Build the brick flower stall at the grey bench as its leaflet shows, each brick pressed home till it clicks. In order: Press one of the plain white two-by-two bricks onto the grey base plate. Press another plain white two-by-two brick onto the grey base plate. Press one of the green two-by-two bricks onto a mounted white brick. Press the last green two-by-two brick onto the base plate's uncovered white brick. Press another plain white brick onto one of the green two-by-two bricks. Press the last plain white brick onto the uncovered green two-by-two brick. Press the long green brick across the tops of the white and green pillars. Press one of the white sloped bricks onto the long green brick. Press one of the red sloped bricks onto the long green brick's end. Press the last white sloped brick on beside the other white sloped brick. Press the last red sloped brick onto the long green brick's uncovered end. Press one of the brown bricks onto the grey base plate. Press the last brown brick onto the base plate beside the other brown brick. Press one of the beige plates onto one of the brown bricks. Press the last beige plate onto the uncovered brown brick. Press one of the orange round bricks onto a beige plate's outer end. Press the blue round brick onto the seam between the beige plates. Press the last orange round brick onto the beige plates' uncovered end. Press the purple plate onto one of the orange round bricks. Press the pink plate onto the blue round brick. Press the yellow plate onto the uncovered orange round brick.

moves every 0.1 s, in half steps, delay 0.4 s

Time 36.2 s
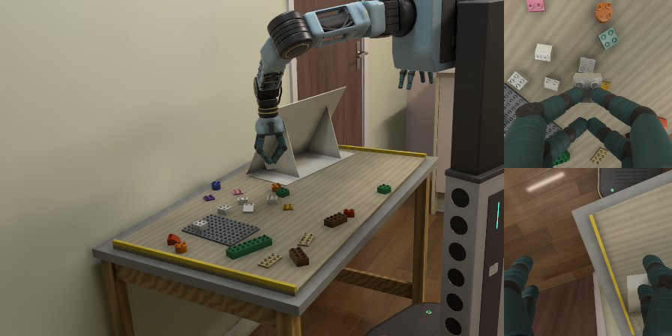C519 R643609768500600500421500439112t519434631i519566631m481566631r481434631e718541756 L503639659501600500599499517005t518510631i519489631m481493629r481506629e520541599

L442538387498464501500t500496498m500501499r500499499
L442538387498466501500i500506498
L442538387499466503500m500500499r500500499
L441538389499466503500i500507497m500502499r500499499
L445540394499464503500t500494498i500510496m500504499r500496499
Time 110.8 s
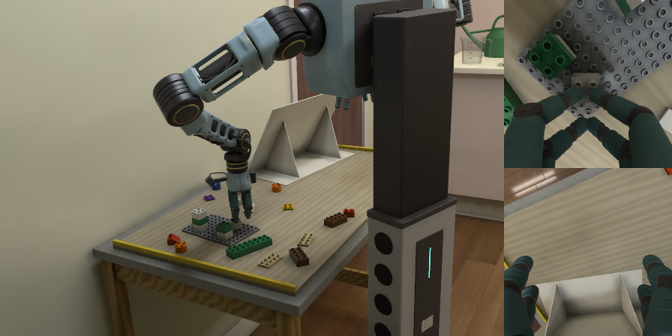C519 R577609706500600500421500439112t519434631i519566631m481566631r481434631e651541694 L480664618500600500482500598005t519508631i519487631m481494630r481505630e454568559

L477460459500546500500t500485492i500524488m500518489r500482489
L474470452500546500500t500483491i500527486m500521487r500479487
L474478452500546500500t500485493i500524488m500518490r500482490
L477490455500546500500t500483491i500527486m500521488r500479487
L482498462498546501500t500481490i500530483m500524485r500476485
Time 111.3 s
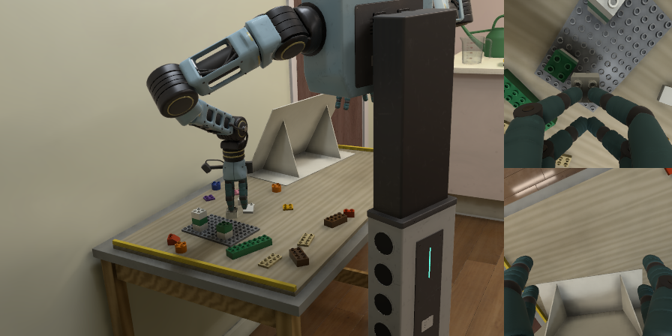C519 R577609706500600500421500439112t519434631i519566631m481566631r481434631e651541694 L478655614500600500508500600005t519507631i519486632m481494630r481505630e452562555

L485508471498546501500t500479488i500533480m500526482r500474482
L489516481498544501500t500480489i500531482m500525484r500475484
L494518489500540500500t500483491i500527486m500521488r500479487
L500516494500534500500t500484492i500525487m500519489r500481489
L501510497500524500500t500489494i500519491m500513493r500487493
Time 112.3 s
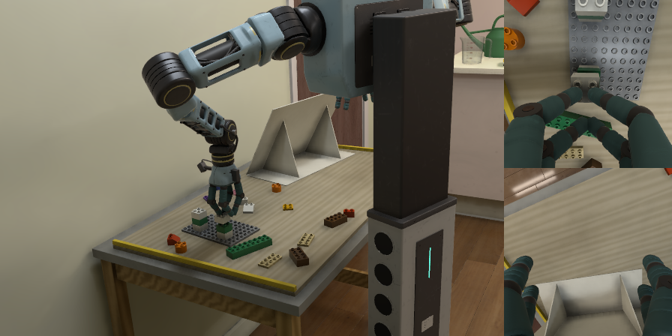C519 R577609706500600500421500439112t519434631i519566631m481566631r481434631e651541694 L472655603500600500563500578005t519507631i519486632m481494630r481505630e452555545

L505506502500498500500
L507512502e498506511
L506514500e496502512
L503512501
L497506503
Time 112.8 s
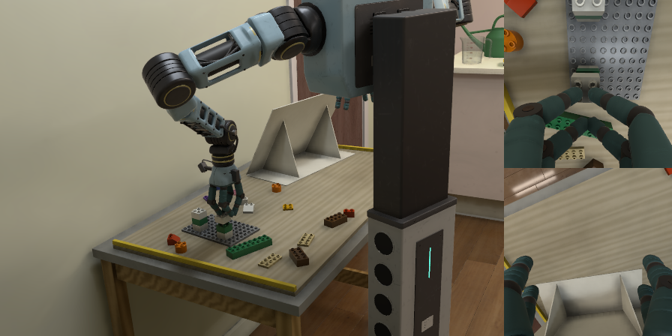C519 R577609706500600500421500439112t519434631i519566631m481566631r481434631e651541694 L472655604500600500563500577005t519508631i519487632m481494630r481505630e452555545

L496506499t500486493i500522490m500516491r500484491
L495504498t500484492i500525488m500519489r500480489
L501500496t500482490i500528485m500522486r500478486
L504500494t500480489i500531482m500525484r500475483
L503506497t500478487i500534479m500528481r500472480
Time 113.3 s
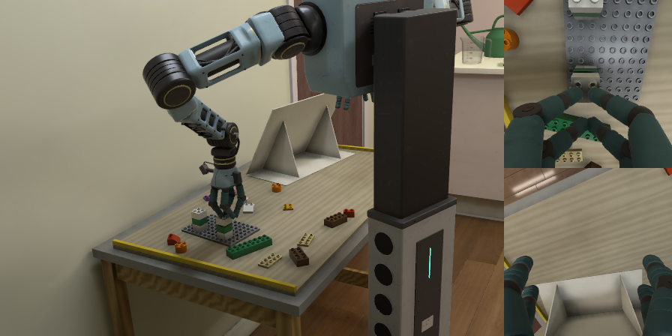C519 R577609706500600500421500439112t519434631i519566631m481566631r481434631e651541694 L473657604500600500563500578005t518508631i519487631m481494630r481505630e452555547

L503514497t500483491i500527486m500521488r500479487
L503520497t500482491i500528485m500522487r500478487
L503524497t500480489i500531482m500525484r500475484
L502522495t500478487i500534479m500528481r500473481
L502524495t500477487i500536478m500529480r500471480
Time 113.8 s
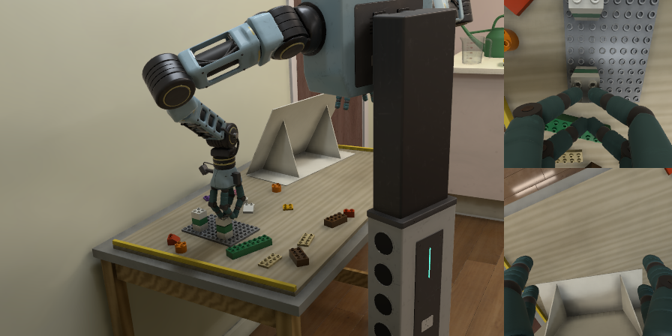C519 R577609706500600500421500439112t519434631i519566631m481566631r481434631e651541694 L473657604500600500563500578005t519507631i519486632m481495630r481504630e452555547

L502524493
hold
hold
L500524494
L500526494t500478487i500536478r500472480
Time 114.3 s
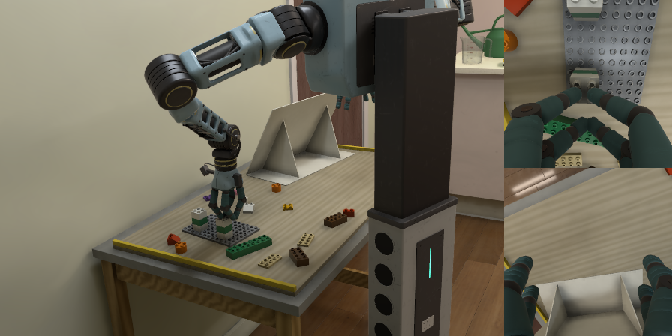C519 R578609706500600500421500439112t519434631i519566631m481566631r481434631e651541694 L473658604498600500563501578005t519507630i519486631m481495630r481505630e452556548

Lt500485492i500528485m500520487r500480487
Lt500498498i500512495m500504497r500497497
L500524494t500508501i500500499m500491501r500510501
Lt500509501i500498500m500490501r500511501
Lt500510502i500497502m500491502
Lt500511503m500495501r500505501
Lt500512504i500496504
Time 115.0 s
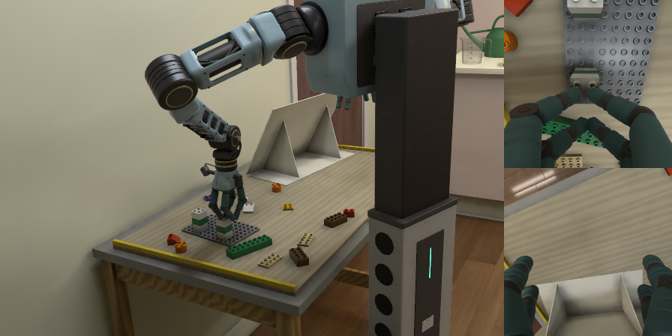C519 R578609706500600500421500439112t519434631i519566631m481566631r481434631e651541694 L473659604498600501563501578005t519508630i519486630m481494629r481506630e452556548

Lt500513504i500495504
L504510499t500514505i500494505
L502502499t500514505i500493505
L502498499t500513505i500492505
L500496500t500498500i500492504
L499490498t500493498i500492504
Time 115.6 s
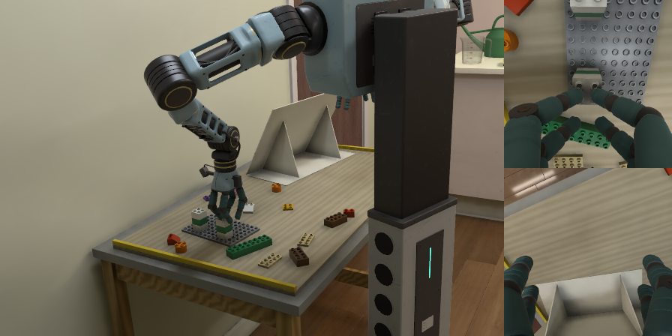C519 R577609706500600500421500439112t519434631i519566631m481566631r481434631e651541694 L473659604498600500563501578007t518511628i519488629m481484631r481516631e452556548

L501482496t500493498i500492503
L507476489501506497500t500496499i500495501
L516476479502510499500t500503499i500497498m500494500r500506500
L529488464500516500500t500515500i500488497m500484500r500516500
L541504449500518500500i500489498
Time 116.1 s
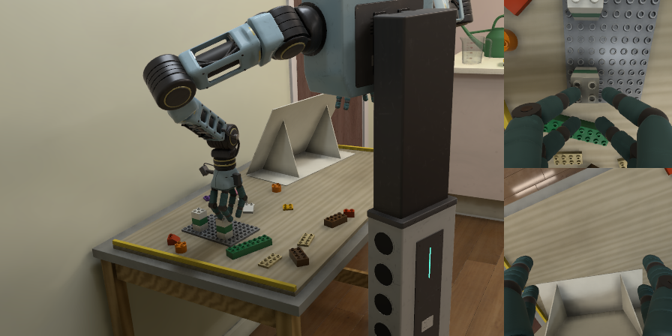C519 R577609706500600500421500439112t519434631i519566631m481566631r481434631e651541694 L473658604500600500563501578021t518520632i519483633m481484631r481516631e452556548

L551520435500520500500t500510500m500489500
L556530426500522500500i500497499
L553532430500522500500
L548530438500520500500
L536522453500518500500
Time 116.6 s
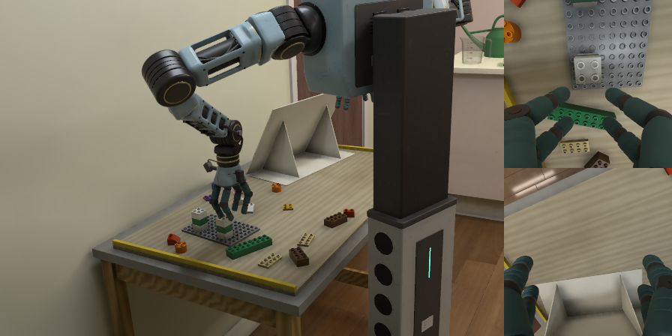C519 R577609706500600500421500439112t519434631i519566631m481566631r481434631e651541694 L477655599500600500569500573041t518529632i519471632m481473631r481527631e453553543

L526516467499516498500
L515510482
L507504491500506500500
hold
L501500497
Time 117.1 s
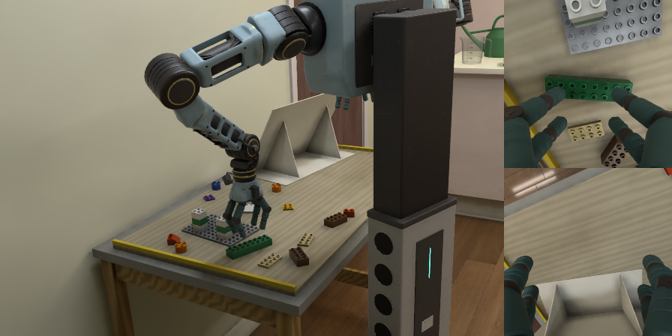C519 R577609706500600500421500439112t519434631i519566631m481566631r481434631e651541694 L487661585500600500579500561047t518532631i519468631m481468631r481532631e455554539

hold
hold
hold
L500508500
L500518500
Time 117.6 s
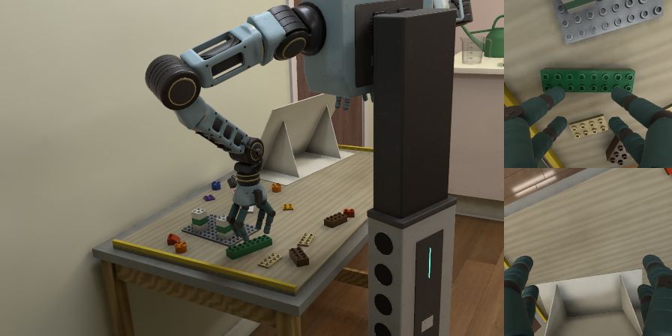C519 R577609706500600500421500439112t519434631i519566631m481566631r481434631e651541694 L489662583500600500582500557047t518532631i519468631m481468631r481532631e455554539

L500526500
L499530498
L501528497
L501524497t500495500i500505500m500505500r500495500
L502518499
L500512500t500495500i500505500m500505500r500495500
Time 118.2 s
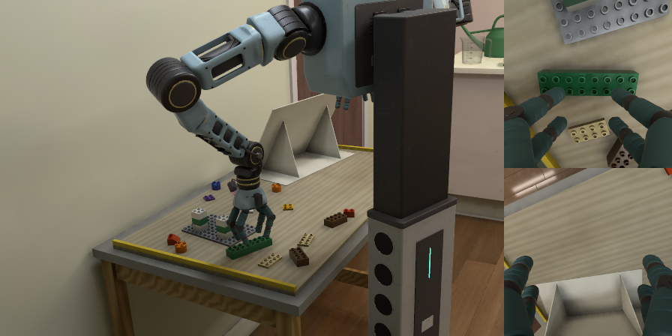C519 R577609706500600500421500439112t519434631i519566631m481566631r481434631e651541694 L488665583500600500582500557047t518532631i519468631m481468631r481532631e455556540

Lt500495500i500505500m500505500r500495500
Lt500495499i500506499m500507499r500493499
Lt500486496i500520494m500519494r500481494
L499500498t500479493i500531488m500529488r500471488
L499490498t500481494i500528490m500522491r500478491
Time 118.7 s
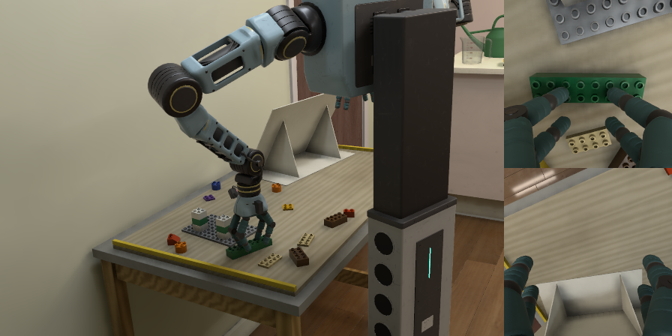C519 R577609706500600500421500439112t519434631i519566631m481566631r481434631e651541694 L488669583500600500582500557038t518527631i519472631m481473631r481527631e455559542

L499478498t500485496i500523493m500506498r500494498
L501464497500510500500t500489497i500517495m500496502r500504502
L502454499500522500500t500492498i500513497m500492504r500508504
L497444503500534500500t500494499i500510498m500490504r500510504
L490438508500540500500t500496499i500508498m500490503r500510503
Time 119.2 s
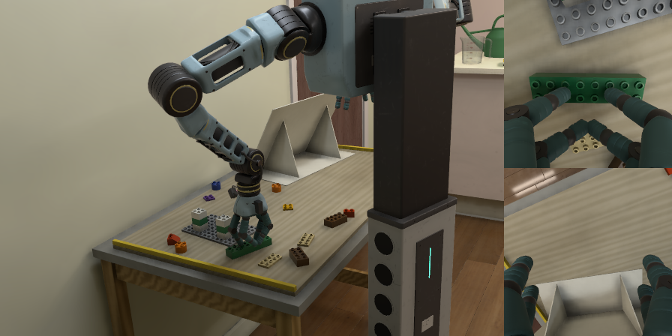C519 R577609706500600500421500439112t519434631i519566631m481566631r481434631e651541694 L488668583500600500582500557034t518525631i519474631m481494625r481506625e455559542

L479438518500544500500t500497499i500506499m500492502r500508502
L469440526500546500500i500505499m500494501r500506501
L460448536500546500500i500506499m500497501r500503501
L449458542500546500500t500494499i500509498m500502499r500498499
L443470548500546500500t500492498i500512497m500506498r500494498
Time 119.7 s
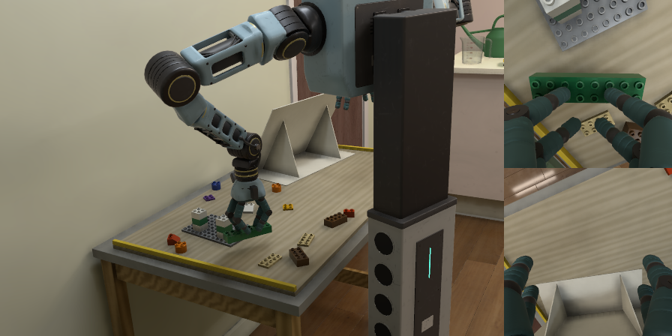C519 R577609706500600500421500439112t519434631i519566631m481566631r481434631e651541694 L487658584500600500592500540035t518525631i519474631m481483629r481517629e455553537

L438480552500546500500i500513497m500507498r500493498
L437486555500546500500m500504499
L435488555500546500500t500493498i500512497r500499500
L436490553500546500500t500494499i500511498m500499501r500501501e483502536
L438494552502546499500i500510498m500497501r500503501e483500536
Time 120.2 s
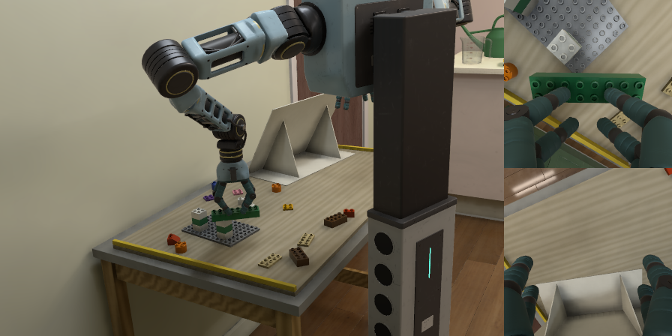C519 R577609706500600500421500439112t519434631i519566631m481566631r481434631e651541694 L477648593500600500600500507035t518525631i519474631m481483629r481517629e455547536

L443498548503546501500t500495499i500509498m500496501r500504501e485502535
L451504541501546502500t500496499i500507498m500496501r500504501e488508532
L462510531501546502500i500506499m500496501r500504501
L472516523501546502500
L483518512500542500500i500508498m500500499r500500499
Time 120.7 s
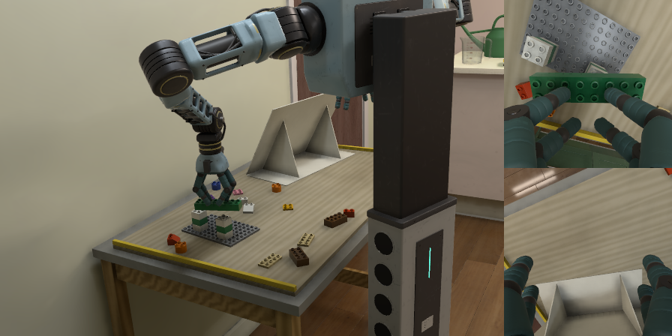C519 R577609706500600500421500439112t519434631i519566631m481566631r481434631e651541694 L463646605501600500596499473035t518525631i519474631m481484629r481516629e452548542

L493516505500536500500t500495499i500509498m500502499r500498499
L500510500i500510497m500503499r500497499
Lt500494498i500511497m500503499r500497499
L501502497501504502500
L501500497
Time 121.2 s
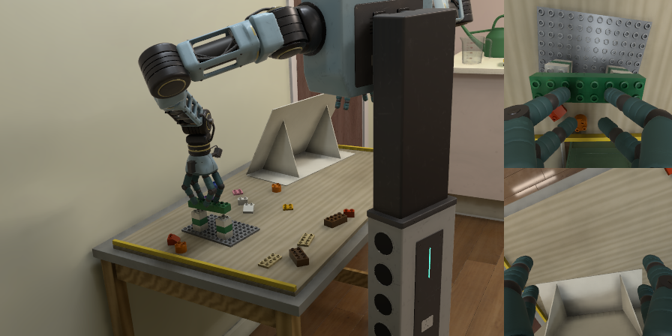C519 R577609706500600500421500439112t519434631i519566631m481566631r481434631e651541694 L456649610500600500582500443035t518525631i519474631m481481629r481519630e450550548

Lt500493499i500512497m500502500r500498500
Lt500492499i500513497m500503500r500497500
L503504497t500491498i500514496
L507514495t500492498i500512497m500501500r500499500
L508518497503502501500t500494499i500510498m500498501r500502501
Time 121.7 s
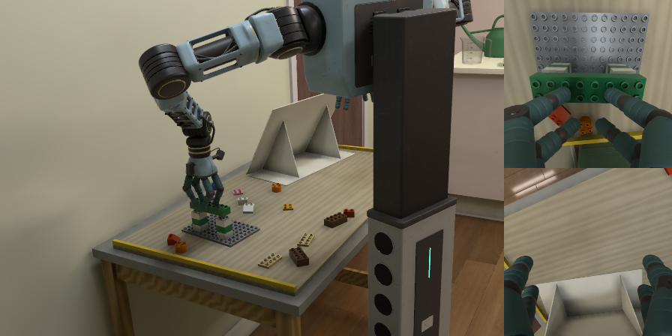C519 R577609706500600500421500439112t519434631i519566631m481566631r481434631e651541694 L456650610500600500578500437035t518525631i519474631m481484628r481516628e450551549

L503514501t500495499i500508498m500495501r500505501
L496506501t500497499i500506498m500494501r500506501
L496502499500500500500i500505499m500494501r500506501
L499500496i500506499m500497501r500503501
L503498497t500493499i500510498m500503500r500497500
L505502496t500490497i500515496m500509497r500491497
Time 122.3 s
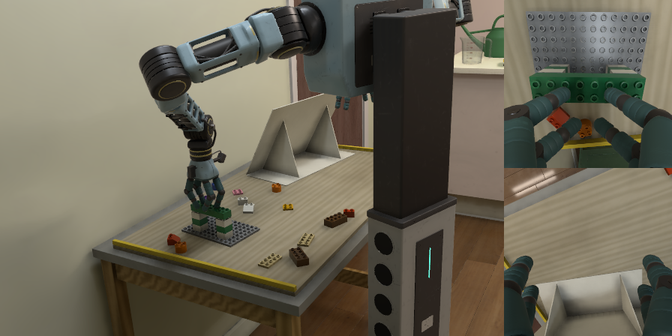C519 R577609706500600500421500439112t519434631i519566631m481566631r481434631e651541694 L457652610499600501577501437034t519525631i519474631m481484629r481515629e450551549

L503510497t500491498i500513497m500507498r500493498
L501518497t500493498i500511497m500502499r500498499
L501522497r500502501
L501526497m500498501
L501526497r500501500
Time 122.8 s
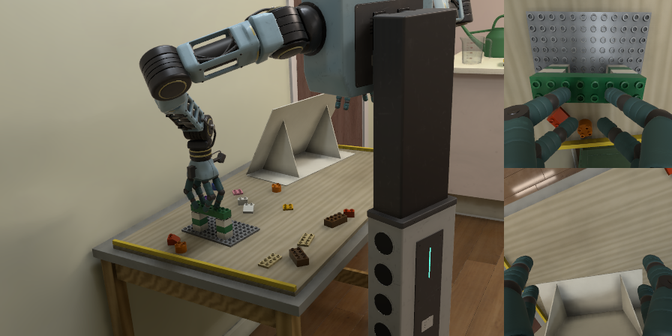C519 R577609706500600500421500439112t519434631i519566631m481566631r481434631e651541694 L457652610499600501577501437035t519525631i519474631m481483629r481517629e450551549

Lt500493499i500513497m500501500r500499499
L503522497t500492499i500515497m500503499r500497499
Lt500491499i500517497m500505499r500496499
Li500518496m500504498r500496498
Lr500497499
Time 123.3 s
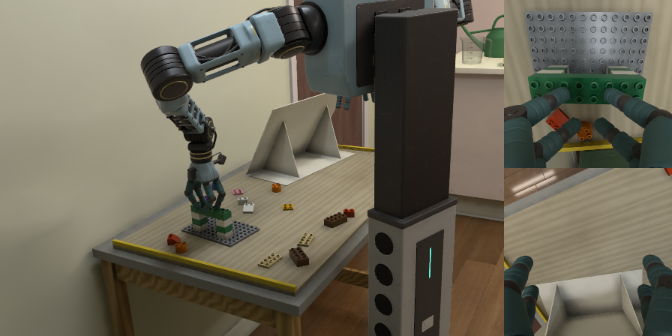C519 R578609706500600500421500439112t519434631i519566631m481566631r481434631e651541694 L457654610499600502578502437035t518524630i519473630m481485629r481515629e450552549

Li500517497m500500499r500499500
L501520497t500492499i500516497m500498501r500501501
L500514500t500496500i500511498m500494502r500506502
L498506501t500503501i500502500m500486503r500515503
L498502501t500508501i500496501m500481503r500519503
L500498500t500509501i500495501m500484502r500516502
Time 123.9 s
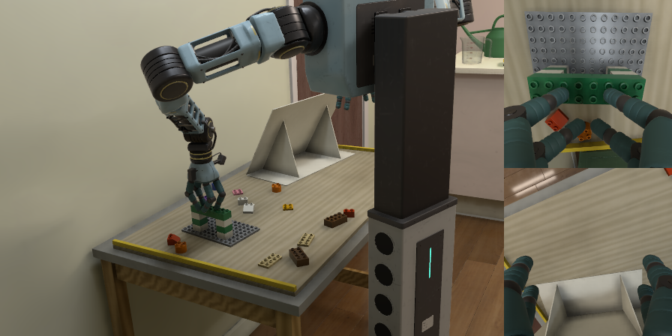C519 R578609706500600500421500439112t519434631i519566631m481566631r481434631e651541694 L457654610500600502578502437035t518524630i519472630m481489627r481511627e450552549

L501490497t500509501i500493501
L504478499t500507501i500493501
L510468511500494500500t500503501
L523466528500488500500t500495500i500506500m500506500r500494500
L538474552500480500500t500488500i500512500m500511500r500488500
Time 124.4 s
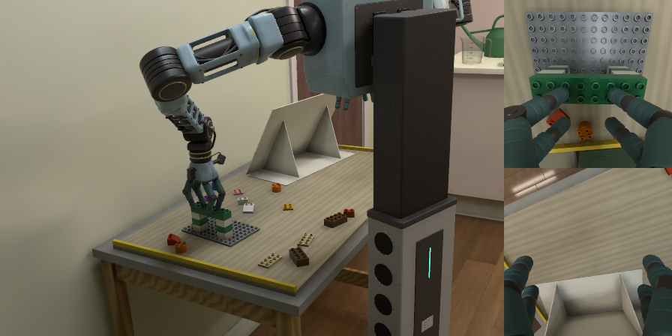C519 R577609706500600500421500439112t519434631i519566631m481566631r481434631e651541694 L457654610500600501578501437043t518530630i519471631m481471630r481529631e450552549

L554482574500476500500t500488500i500512500m500511500r500488500
L564492590500474500500t500488500i500512500m500511500r500489500
L572498599500474500500t500496499i500506499m500505499r500495499
L576502604500474500500t500489496i500517494m500516495r500484494e504540611
L579508606500474500500t500497499i500505499m500503499r500496499e512538615
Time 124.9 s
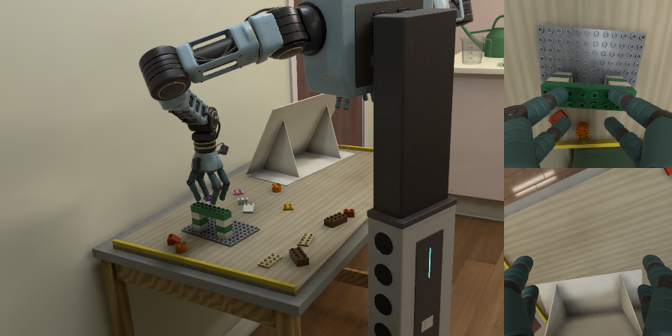C519 R577609706500600500421500439112t519434631i519566631m481566631r481434631e651541694 L461648616499600501582501443036t518526631i519474631m481475631r481524631e450552551

L574520599502474499500t500491497i500513495m500512496r500488495
L565536587502474499500t500502502i500498502m500498502r500502502
L549554565502474499500t500496499i500508498m500508498r500493498
L534564541502474499500t500504502i500492503m500493503r500508503
L518560519502476499500r500507503
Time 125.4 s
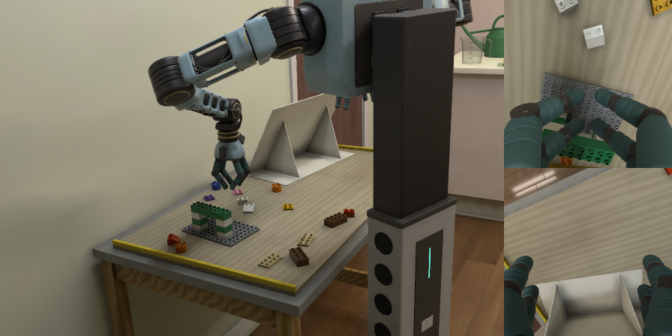C519 R577609706500600500421500439112t519434631i519566631m481566631r481434631e651541694 L476648638500600500592500460010t518515629i519489629m481488628r481511628e449560572

L506546506502480499500r500508503
L502528499
L499512498502494499500
hold
hold
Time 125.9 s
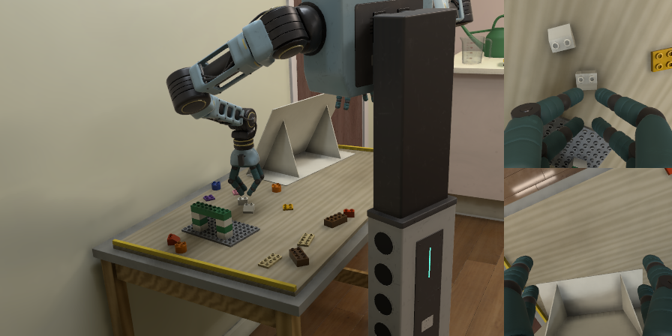C519 R577609706500600500421500439112t519434631i519566631m481566631r481434631e652541694 L485660649500600499598500478013t518515630i519486630m481487630r481513630e456569587

hold
L499508498
L499518498501498502500
L497526499
L497528499
L499526498
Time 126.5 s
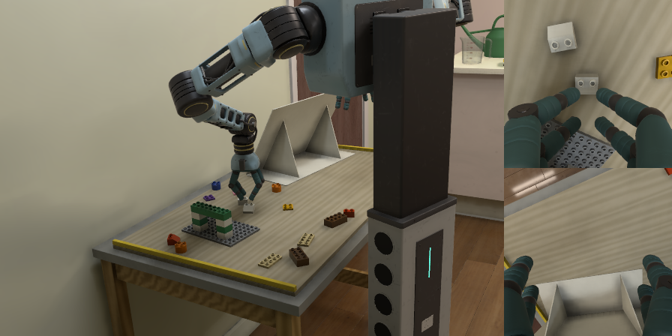C519 R577609706500600500421500439112t519434631i519566631m481566631r481434631e652541694 L485662650501600500598499482016t518516631i519484631m481484631r481516631e457571587

L499524498t500496500i500504500m500504500r500495500
L499518498
L499512498t500496500m500504500
Lt500496500i500504500m500504500r500495500
Lm500504500r500495500
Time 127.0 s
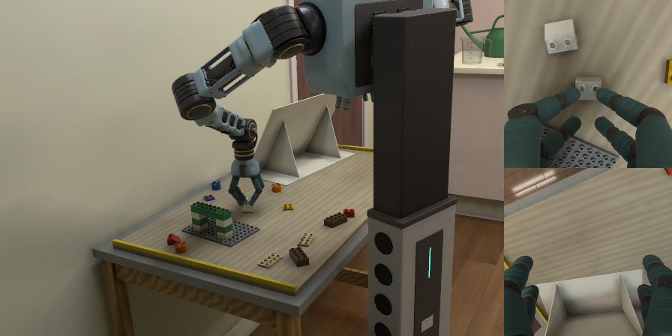C519 R577609706500600500421500439112t519434631i519566631m481566631r481434631e652541694 L484667650500600500599500483016t518516631i519484631m481484631r481516631e459573589

Lt500496500i500504500m500504500r500495500
L499504498t500501500i500499500m500504500r500495500
L499494498m500504500
L499484498498498501500t500496499i500506498m500505498r500495498
L499474498498488501500t500488495i500519492m500517491r500483490
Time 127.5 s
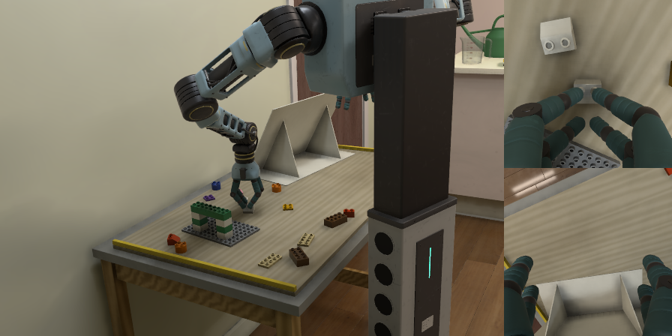C519 R577609706500600500421500439112t519434631i519566631m481566631r481434631e651541694 L485669650500600501599500483008t518511631i519487631m481490631r481509631e460574589

L499470498500476500500t500480490i500529483m500528482r500472481
L501472496500464500500t500499501i500500502m500503500r500499500
L499472496500458500500i500499503m500502501
L499468496500454500500t500499502
L495466493500452500500t500499500i500502499m500505498r500495498
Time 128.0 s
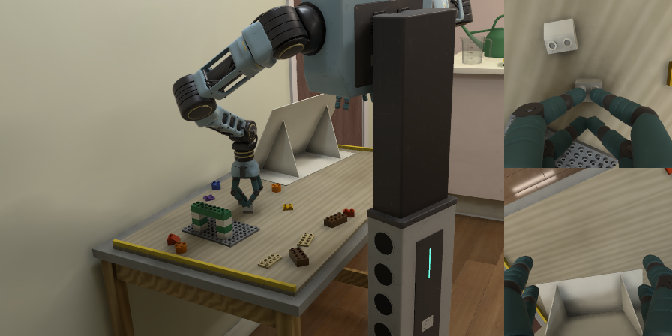C519 R577609707500600500421500439112t519434631i519566631m481566631r481434631e651541694 L484667650500600500599500485000t518507630i519493629m481493631r481505631e459573589

L495466491500454500500t500489495i500517491m500519490r500481490
L495476493500470500500t501481489i500528482m500530481r500470481
L498488494500484500500t501484491i500524485m500527483r500473483
Lt500491496i500514493m500517491r500483491
L501498497t500499499i500504498m500506497r500494497
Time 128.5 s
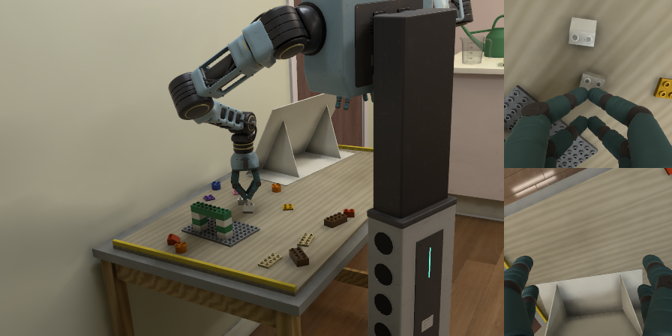C519 R577609706500600500421500439112t519434631i519566631m481566631r481434631e651541694 L484660649500600500599500515000t518507631i519493631m481493632r481506632e457572586

Lt500500499i500502499m500504498r500496498
Lt500500499i500501498
L499502498500508500500t500501500i500499499m500501498r500499498
L502506499500520500500t500506500i500494500m500495499r500506499
L502510499500532500500t500510501i500490501m500489500r500511500
L503512501500538500500t500509501i500490501m500489500r500511500
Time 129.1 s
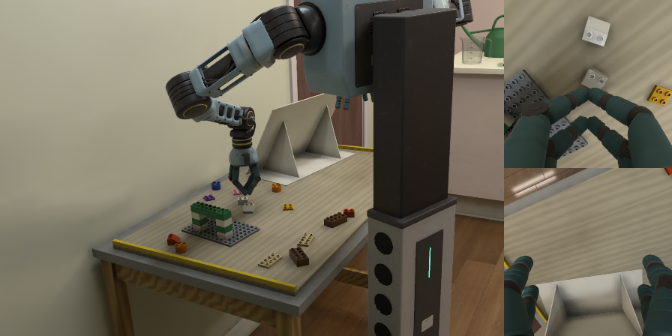C519 R577609706500600500421500439112t519434631i519566631m481566631r481434631e651541694 L484657649500600500596500529000t519507630i519494630m481494631r481506631e457571584

L503516501500542500500
L503516501500544500500t500501500i500497500m500497500r500503500
L504514501502542499500
L503512501502538499500m500501500
L503508501500526500500i500501500r500499500
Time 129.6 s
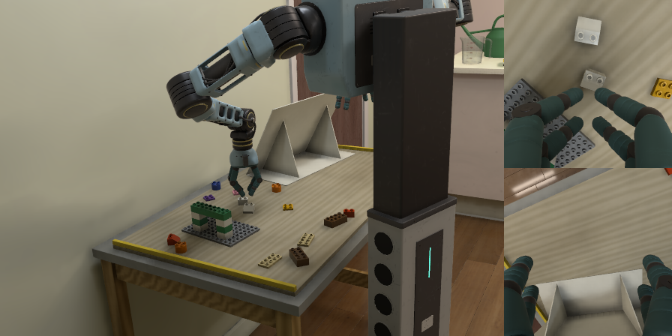C519 R577609706500600500421500439112t519434631i519566631m481566631r481434631e651541694 L484659649500600500599500514014t519516631i519486631m481485631r481514631e457571585

hold
hold
Lt500499500m500501500r500499500
hold
hold
